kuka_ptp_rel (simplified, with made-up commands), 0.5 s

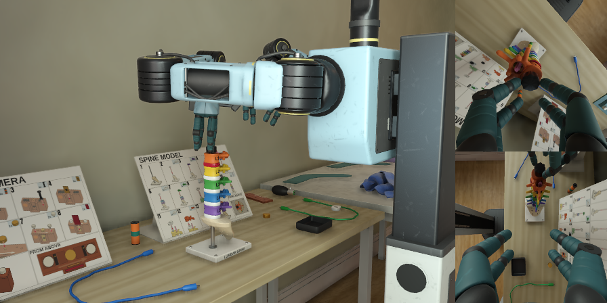R joints 81 48 -59 112 -77 94 -114, 424 -105 371, 0 39 -92, 100 0 0, 57, tips 19 -37 131, 19 37 131, -19 37 131, -19 -37 131. L joints 94 31 -83 101 -90 100 -162, 462 91 310, 6 6 -100, -62 79 0, 27, tips 18 21 131, 19 -22 131, -19 -21 131, -19 21 131. Torso joints 718. Base. Camera -386 934 466, 66 -73 -15, -74 -67 -1

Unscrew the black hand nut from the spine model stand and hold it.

R: PTP_REL {A1 0.00, A2 0.05, A3 0.02, A4 0.08, A5 0.02, A6 -0.01, A7 0.04}
R: GRIP(58.1)
L: PTP_REL {A1 0.00, A2 0.13, A3 0.07, A4 0.38, A5 0.12, A6 0.23, A7 4.49}
L: GRIP(6.0)
L: SET_thumb({thumb_x 0.0, thumb_y -26.7, thumb_z -13.3})
L: SET_index({index_x 0.0, index_y 39.5, index_z -24.6})
L: SET_middle({middle_x 0.0, middle_y 38.3, middle_z -23.0})
L: SET_ring({ring_x 0.0, ring_y -38.1, ring_z -23.0})
